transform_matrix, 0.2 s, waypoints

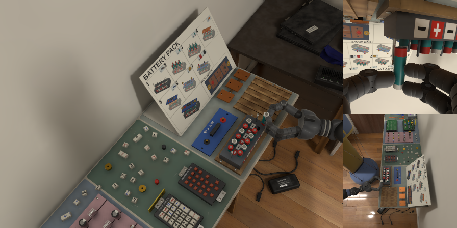R 689 -155 101, 64 77 -1, -77 64 0, 11, tips 0 -18 159, 15 15 160, -15 15 160. Base. Camera 227 318 1092, 53 -15 -83, -40 -91 -9
matrix: -0.001 -0.766 0.642 0.689 -0.008 0.642 0.766 -0.155 -1.000 -0.004 -0.006 0.101; gripper: 0.011; thumb: 0.000 -0.018 0.159; index: 0.015 0.015 0.160; middle: -0.015 0.015 0.160
base: 0.000 0.000 0.000

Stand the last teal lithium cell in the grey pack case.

matrix: 0.003 -0.766 0.643 0.689 -0.004 0.643 0.766 -0.155 -1.000 -0.005 -0.001 0.101; gripper: 0.000; thumb: 0.000 -0.012 0.155; index: 0.015 0.010 0.158; middle: -0.015 0.010 0.158
